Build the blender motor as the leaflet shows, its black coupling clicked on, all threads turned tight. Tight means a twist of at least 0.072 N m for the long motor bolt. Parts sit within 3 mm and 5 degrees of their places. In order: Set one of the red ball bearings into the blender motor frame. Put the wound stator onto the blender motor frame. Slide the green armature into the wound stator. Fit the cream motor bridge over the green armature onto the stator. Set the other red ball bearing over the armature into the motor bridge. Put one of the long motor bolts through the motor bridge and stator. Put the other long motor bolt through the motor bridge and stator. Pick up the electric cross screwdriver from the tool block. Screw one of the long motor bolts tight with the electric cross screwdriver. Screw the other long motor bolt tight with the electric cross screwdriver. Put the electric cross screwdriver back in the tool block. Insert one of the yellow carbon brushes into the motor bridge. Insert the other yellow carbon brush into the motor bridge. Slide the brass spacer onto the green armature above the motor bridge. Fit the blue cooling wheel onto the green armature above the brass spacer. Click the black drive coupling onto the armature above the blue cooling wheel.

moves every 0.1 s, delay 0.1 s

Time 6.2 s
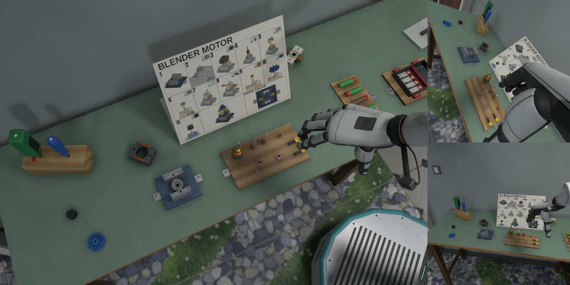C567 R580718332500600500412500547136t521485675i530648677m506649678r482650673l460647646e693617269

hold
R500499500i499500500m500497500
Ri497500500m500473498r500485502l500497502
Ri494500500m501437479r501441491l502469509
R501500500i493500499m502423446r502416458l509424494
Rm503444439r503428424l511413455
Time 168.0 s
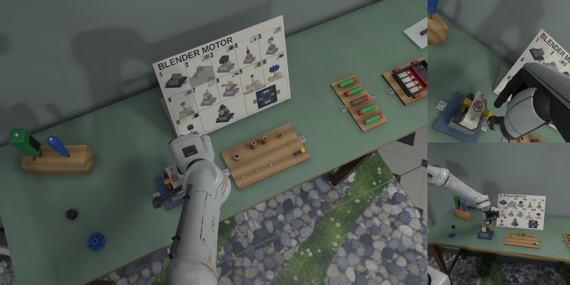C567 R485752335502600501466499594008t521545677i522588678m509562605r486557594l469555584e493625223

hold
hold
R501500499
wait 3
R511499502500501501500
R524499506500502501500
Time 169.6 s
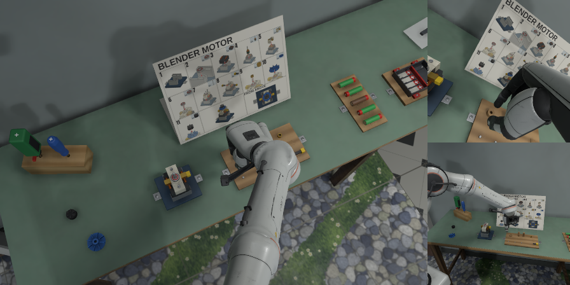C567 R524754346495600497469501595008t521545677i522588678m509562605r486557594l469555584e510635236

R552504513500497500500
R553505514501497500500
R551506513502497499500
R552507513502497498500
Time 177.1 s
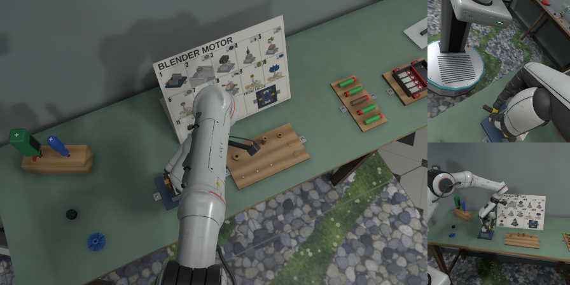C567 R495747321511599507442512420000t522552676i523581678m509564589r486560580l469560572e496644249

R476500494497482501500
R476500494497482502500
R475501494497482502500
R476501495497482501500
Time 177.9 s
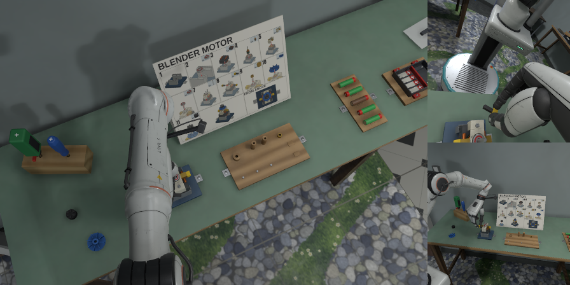C567 R473748316504600503494503400000t522552676i523581678m509564589r486560580l469560572e482647252

R473505499497482501500
R473508503497483502500
R476510507497484502500
R486513513498487501500
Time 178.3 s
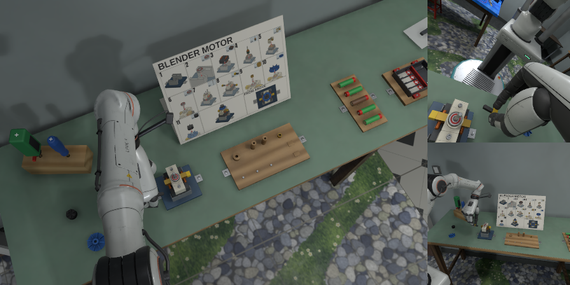C567 R461751317501600499521498402000t522552676i523581678m509564589r486560580l469560572e473652254

R496515518500490501500
R505512515501494501500
R510506509501498501500
R508502504
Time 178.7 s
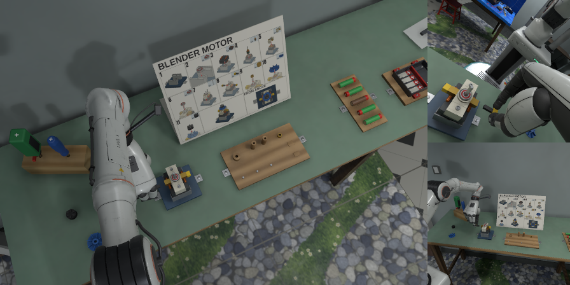C567 R459757323501600497534497406000t522552676i523581678m509564589r486560580l469560572e469662260

hold
hold
hold
hold
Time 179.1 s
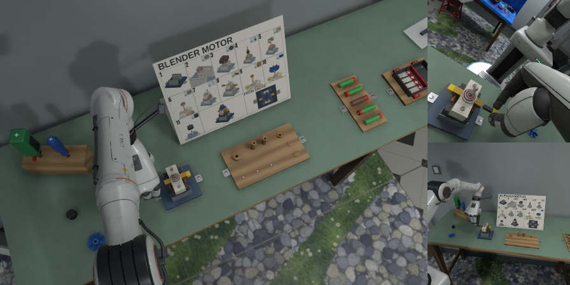C567 R460758324500600497534498406000t522552676i523581678m509564589r486560580l469560572e470662260

hold
R502500499
R503500499
Rt503512497r499501499
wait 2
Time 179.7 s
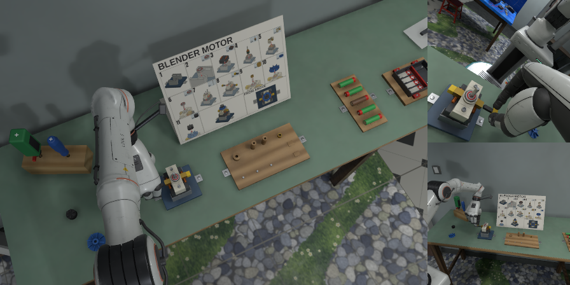C567 R461758324500600498534498406000t522551676i523581678m509564589r486560580l469560572e470662260

R501499500
R502499500499499500500
R503500500
R503500500
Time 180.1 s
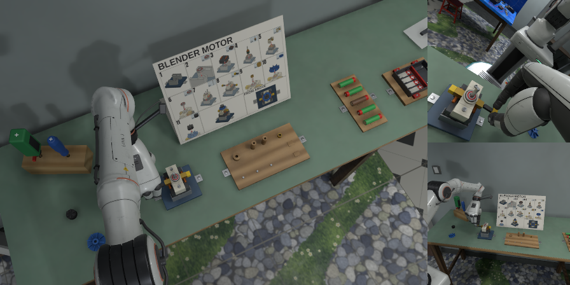C567 R461758324500600497534497406000t523551677i523581678m509564589r485561579l469560572e470662260

R503499500500499500500
R503499500
R504499501
R506499501
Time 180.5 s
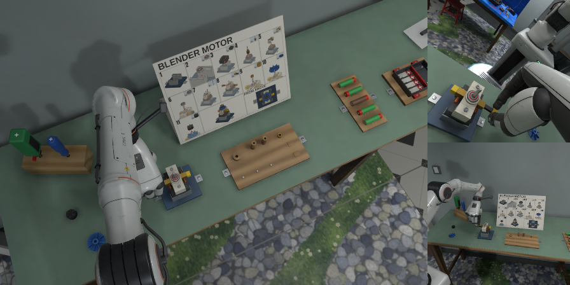C567 R462758325500600497536497407000t523551677i523581678m509564589r485561579l469560572e470663261

R500499499
hold
hold
hold
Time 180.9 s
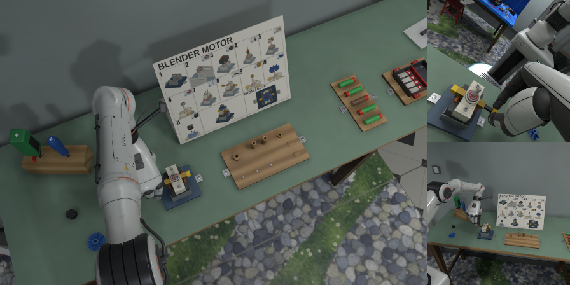C567 R462758325500600497536497407000t523551677i523582678m509564589r485561579l469560572e470663261

hold
hold
R499499498
R497499497
Rt500512496
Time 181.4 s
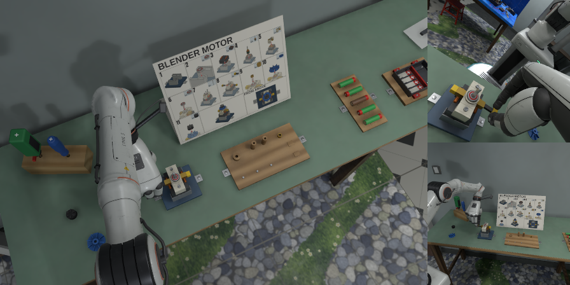C567 R461758325500600497536497407000t523551677i523582678m509564589r485561579l469560572e470663261

hold
hold
R501500499501499501500
R502500499502495501500
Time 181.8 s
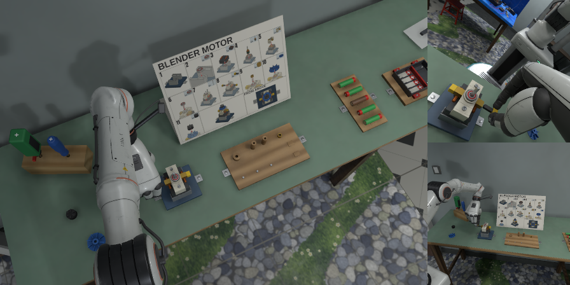C567 R461758324500600497536497407000t522552676i523582678m509564589r485561579l469560572e470663260

R503499499502495501500
hold
R503499500
R504499500
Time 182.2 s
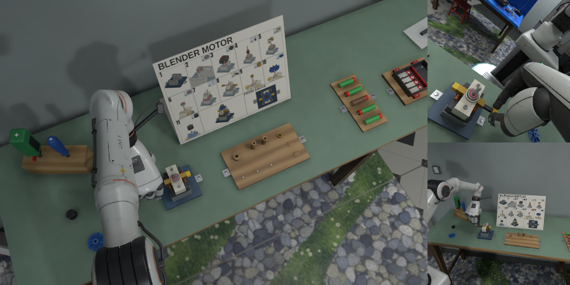C567 R461758325499600499540499408000t522552676i523582678m509564589r485561579l469560572e470660259

R504499501
R505499501
R505499501
R505499501
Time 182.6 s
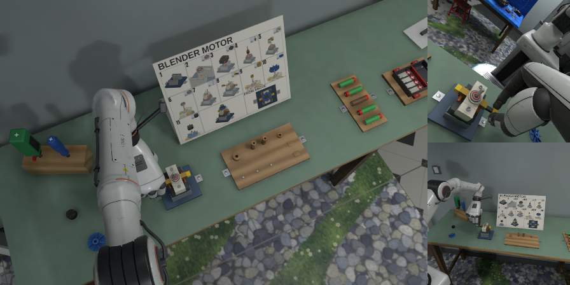C567 R463758325499600499540499408000t522552676i523582678m509564589r485561579l469560572e470661259

R505499501
R506499501
R506499501
R505499501
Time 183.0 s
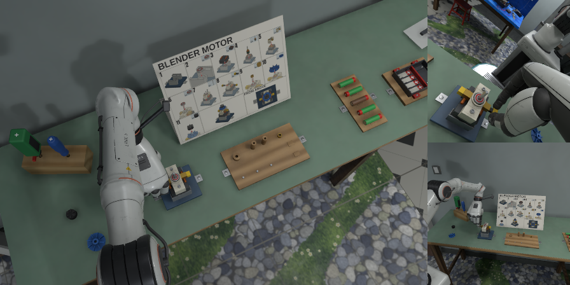C567 R465758326499600499540499408000t522552676i523582678m509564589r485561579l469560572e471661260

R505499501
R505499501
R504499501
hold
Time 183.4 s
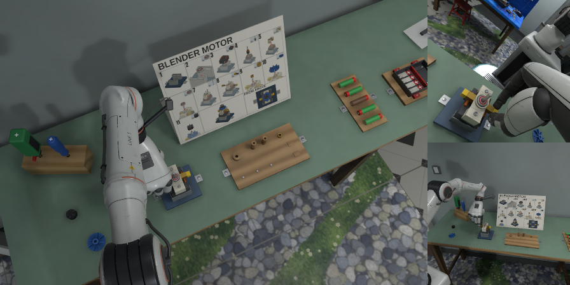C567 R467758327499600499540499408000t522552676i523582678m509564589r485561579l469560572e472661260

hold
Rt501509497i501491497
Rt500503499i500497499
Rt500499500i500501500
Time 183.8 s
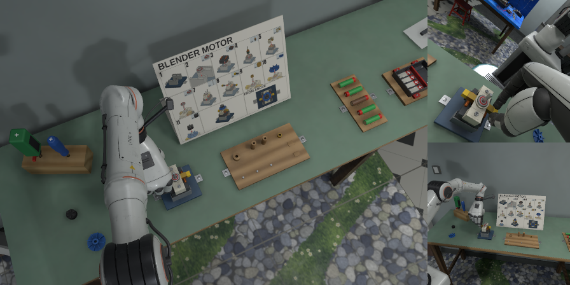C567 R467758327499600499540499408000t522552676i523582678m509564589r485561579l469560572e472662260

Rt500499500i500501500
Rt500498500i500502500
Rt500498500i500502500
Rt500497500i499504500
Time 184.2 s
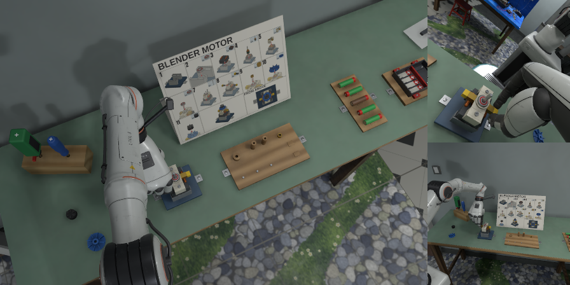C567 R467758327499600499540499408003t522549676i523584678m509564589r485561579l469560572e472662260

Rt500497500i499503500m500499502r500499502l500499502
Rm500500503
Rm500498510r501497509l500497507
Rt500499500m500499507r501498506l501496506
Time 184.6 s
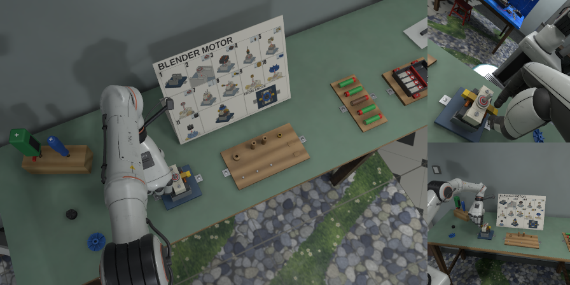C567 R467758327499600499540499408008t521546676i522588678m509563591r486560581l468559574e472662260

Rm500497507r500499504l501498507
R501498499m499498505r500500503l501501504
R501493499m499499505l501501504
R501487499r500500503
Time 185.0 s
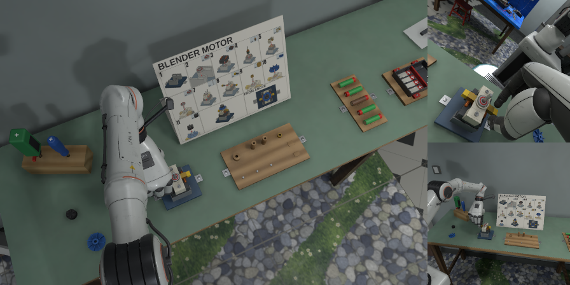C567 R467758327499600499540499408007t521546676i522588678m509559601r486558588l469557581e472661260

R501485499m500501502r500500503
R501487499m500501502r499500503l500499501
R501492499m499501502r499500503l501499501
Ri501500500m499501502
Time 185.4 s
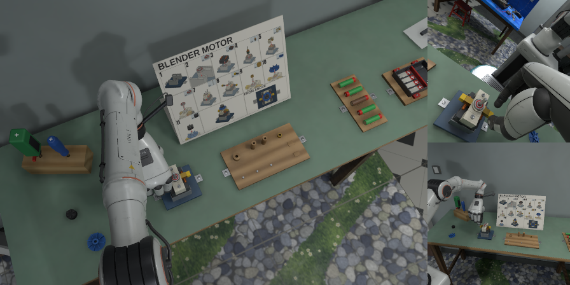C567 R468752327499600499540500408007t521546676i522588678m509560604r486558592l469556584e473659259

hold
Rr500500501
hold
Rt500493502i499509502
Rt499475504i498529504
Rt500455502i499548501
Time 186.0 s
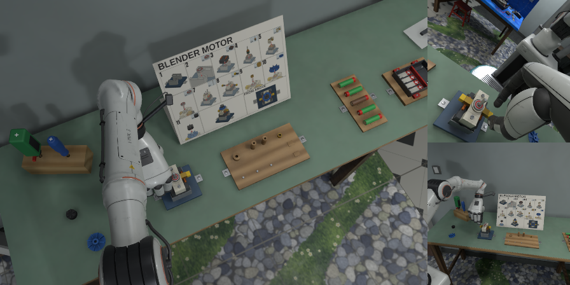C567 R468752327499600499540499408009t521544677i523589679m508561605r486557594l470555585e473659259

Rt500449497i500549496
Rt501462495i501532494
hold
hold
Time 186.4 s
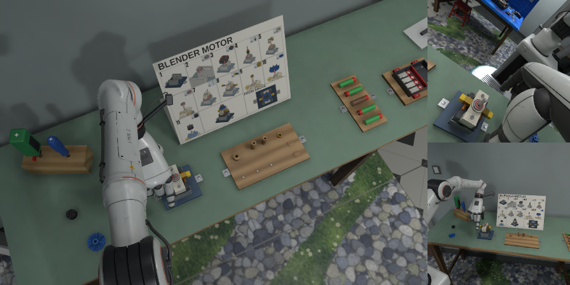C567 R468752327499600499540499408090t521491677i522644678m508561605r486557594l470555585e473659259

hold
R503494500502503500500t500502501i499497501m501500500
R506489501504507500500t500508502i499491501
R511486503506511499500t500511502i499488501
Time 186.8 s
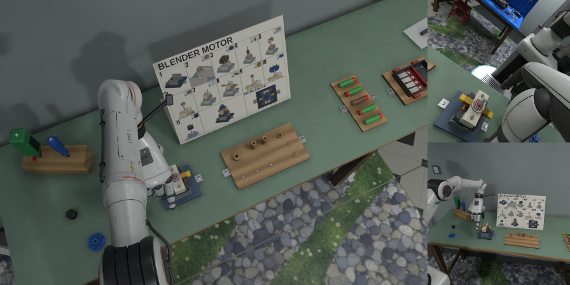C567 R468751327499600500539500408098t521484675i522645677m508561605r486557594l470555585e473659259

R515488504506514499500t500513501i500491500
R518490506506516500500i500495498
R519492507507517500500i500494499
R519493507507517499500i500490499
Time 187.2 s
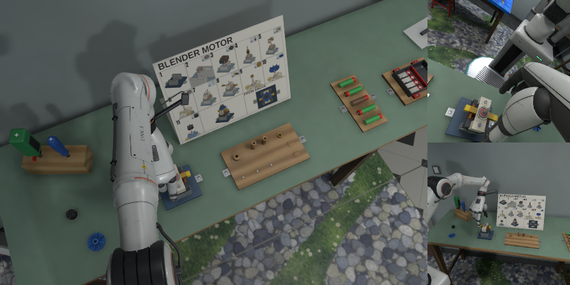C567 R474746330501600509519509402077t521498678i522632679m509561605r486557594l470555585e478654257

R518494507506517499500t500502498i500489500
R518495507506518500500t500508499i500488500
R518495508506518500500t500510500i500487494
R518496507506518499500t500511500i500488489
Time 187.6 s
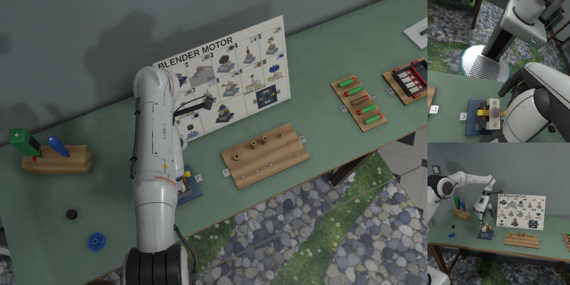C567 R482744334506598517493518402066t522503677i521619678m509561605r486557594l470555585e484652256

R517497507505517499500t499511500i501488481
R518498507505517499500t500510499i502489484
R517498508505517500500t500509495i502490490
R517498507505518500500t501510489i502490497
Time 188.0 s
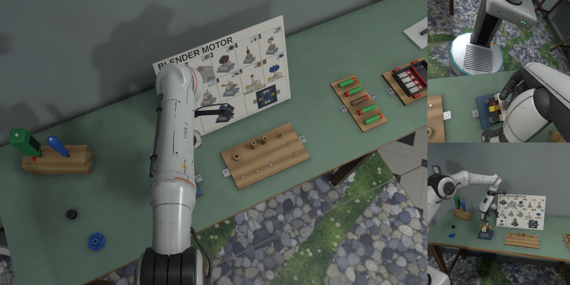C567 R490743339513597522467526409043t521517677i523601659m509561605r486557594l470555585e489650255

R516498508505518500500t501511481i501490500
R516498507505518500500t501511482i501490500
R516499507505517500500t501510489i500495500
R517499508505517500500t501509496i500496500
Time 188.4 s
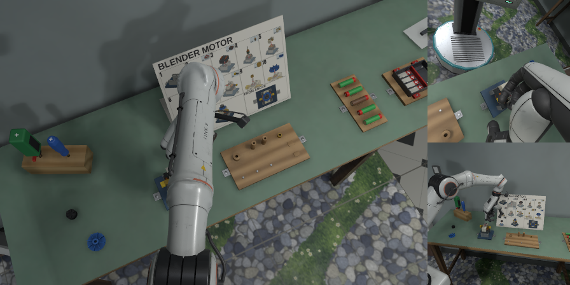C567 R497743342520595524443531424022t523531659i525589657m509561605r486557594l470555585e494650254

R516499508504517500500t501508499i500498500
R516499508504518501500
R516499508504518501500t501507500
R516499508504518501500t500503500
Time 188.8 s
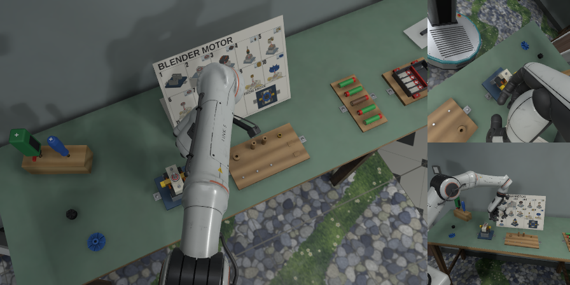C567 R505743346526594523425535444011t524541654i525586657m509561605r486557594l470555585e498650254

R515500508504518501500t500503500
R517501508504518501500t500503500
R516501507504517501500t500501500i500497499
R516500507504517501500t501503499i501495498m500501497r500500497l500500498
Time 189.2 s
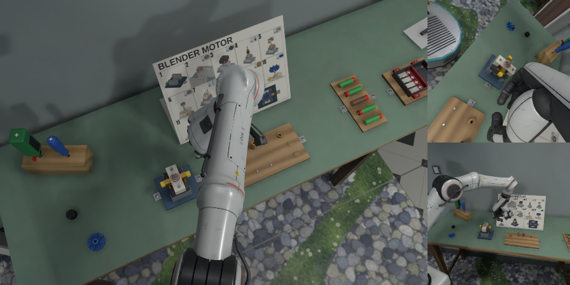C567 R512743350531593519412536469007t524545655i525586657m509561605r486557594l470555585e502650253

R514500507504516501500t500500499i500499500m500501500r500499500l500500501
R509500505502510501500t500502500i500501500r500500501l500500501
R503499501
Ri500501500
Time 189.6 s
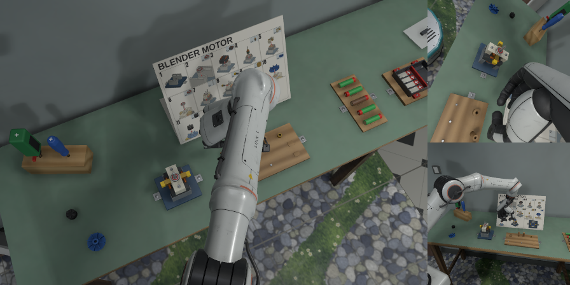C567 R518744353533593515407535491004t524547654i525584656m509562604r486557593l470555585e505650253

hold
hold
R500499499501500500500
R504500501501504501500
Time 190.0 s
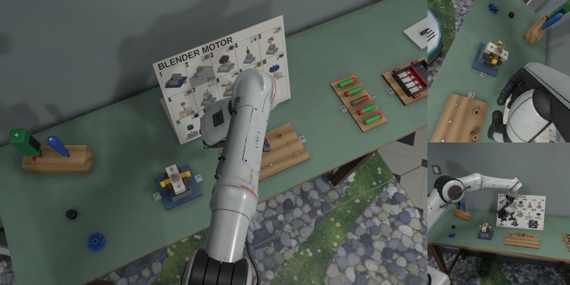C567 R518744353533593515407535491004t524548654i525585656m509562605r486557594l470555585e505650253

R511501505502511501500
R515502508503516502500
R517501508503518503500
R517501508503518503500
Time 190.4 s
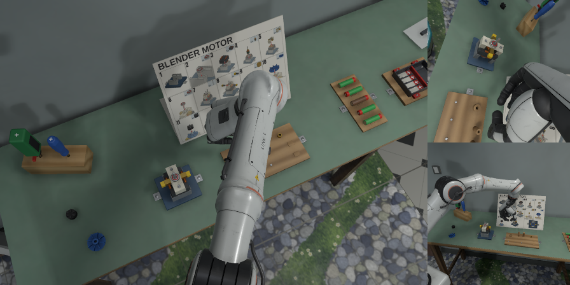C567 R522745355534593512406533506004t524548654i525585656m509562605r486557594l470555585e507650253

R517503509503518503500
R517504509503518503500
R517503508504518503500
R518503508504518503500
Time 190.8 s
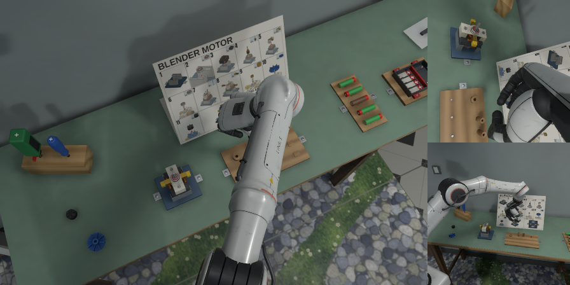C567 R530746359531595506410528533004t524548654i525585656m509562605r486557594l470555585e511652253

R518503508503518503500
R519505508503518503500
R518505509504517504500
R518506509504517504500
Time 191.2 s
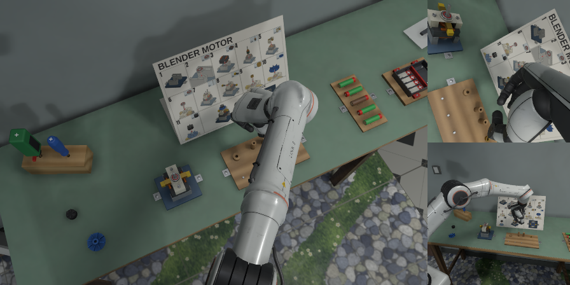C567 R538748363528596501422522558004t524548654i525585656m509562605r486557594l470555585e515653253

R519506508504518504500
R519507508504518504500
R519509509503517504500
R519511509503517505500
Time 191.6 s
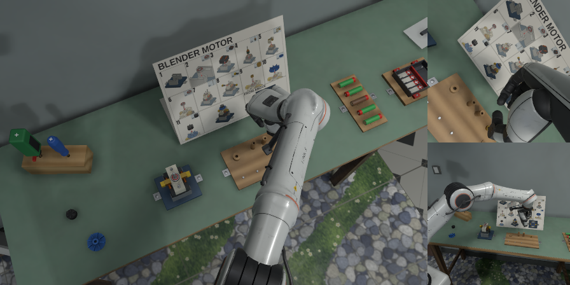C567 R546752367521598499439513578004t524548654i525585656m509562605r486557594l470555585e518656253

R519512509504517505500
R518513507504517505500
R518515507503517505500
R516519507503517505500
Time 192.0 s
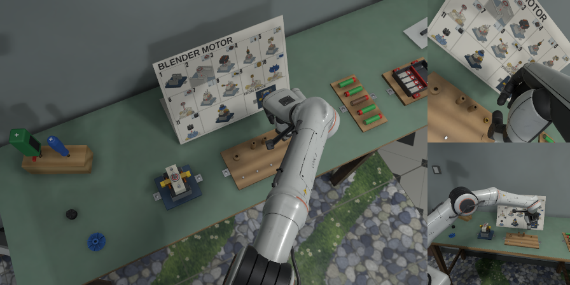C567 R554757372512599499461506592004t524548654i525585656m509562605r486557594l470555585e522660254

R514522506503516505500
R510522504502514505500
R506520502501512504500
R502518501501508503500
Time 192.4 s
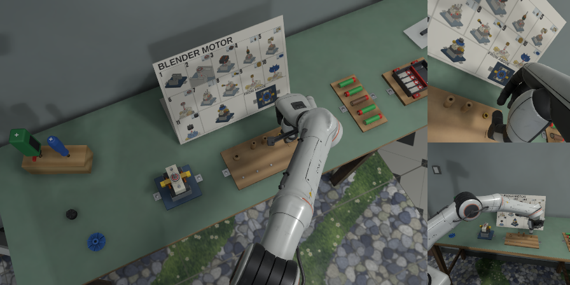C567 R560767375502600499484501599004t524548654i525585656m509562605r486557594l470555585e525666256

R500516500501504501500
R499511499
R499504499
hold
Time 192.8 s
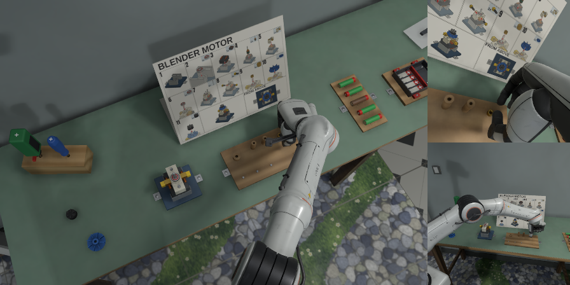C567 R561774375499600499492501600004t524548654i525585656m509562605r486557594l470555585e526669257

hold
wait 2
R498499499
R497498499
hold
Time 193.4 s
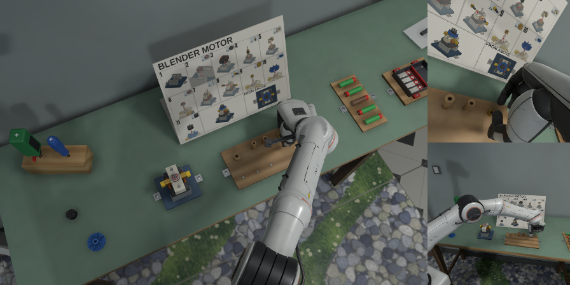C567 R560775375500600500492500600004t524548654i525585656m509562605r486557594l470555585e526669257

hold
hold
R500507498
R500514498
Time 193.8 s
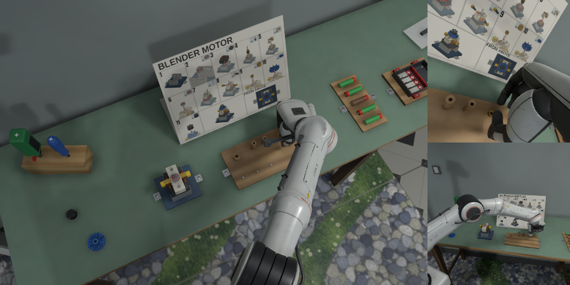C567 R560774375500600500492500600004t524548654i525585656m509562605r486557594l470555585e526668257

R499515499
R499511499
R499505499
hold
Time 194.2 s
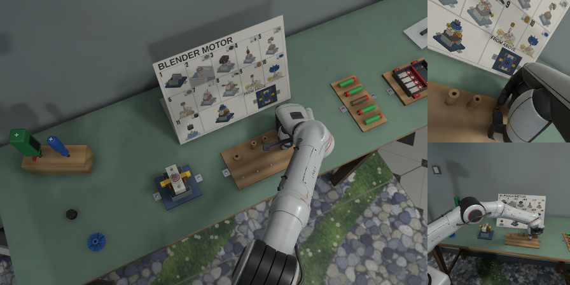C567 R560781375500600499492501600004t524548654i525585656m509562605r486557594l470555585e526671258

R500498499
hold
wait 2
Rt500505500i500495500
hold
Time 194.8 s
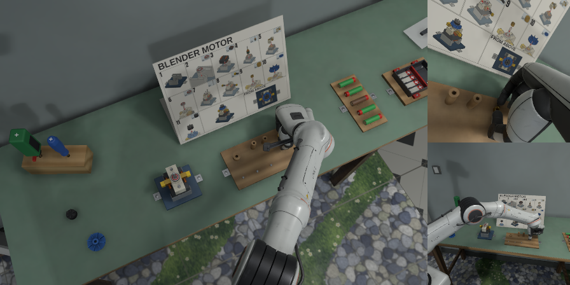C567 R560781375500600500492500600004t524548654i525585656m509562605r486557594l470555585e527672259

hold
Rt500503500i501495500
Rt500499499i500498499r500500499l501500499
R499499499t500502498i500497498m500500498r500500497l501500497
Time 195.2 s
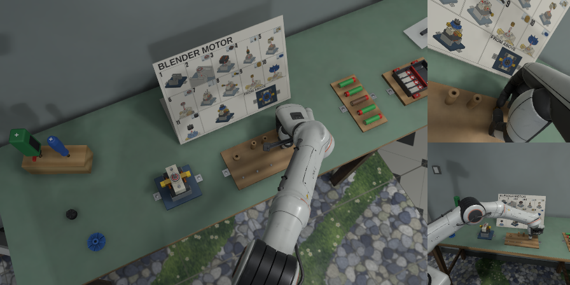C567 R560781375500600500492500600000t524552655i526580657m509562605r486557594l470555585e527672259

Rt501505497i501496497m500499495r500500496l501500496
Rr500500496
Rm500500495r500500496l501501496
Rt500503499i500497499m500500495r500500496
